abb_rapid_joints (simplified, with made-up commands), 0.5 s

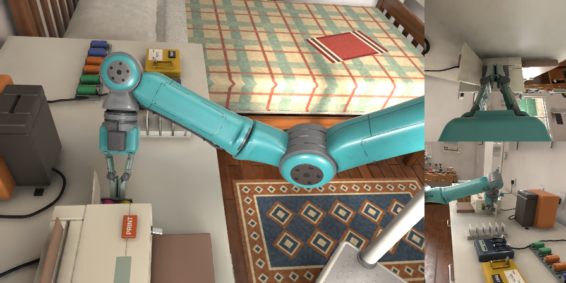R joints -26 41 70 41 -114 -90, 839 426 64, -40 47 -79, -74 -67 -2, 3. Camera 484 645 631, 39 -58 -71, -76 -64 10
MoveAbsJ [-26.2,40.5,69.8,41.2,-114.3,-89.8], v10, fine, tool0;
g_MoveTo 3.2;

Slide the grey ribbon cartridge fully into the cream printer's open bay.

MoveAbsJ [-29.3,40.6,69.3,41.4,-114.0,-89.9], v80, fine, tool0;
g_MoveTo 0.0;
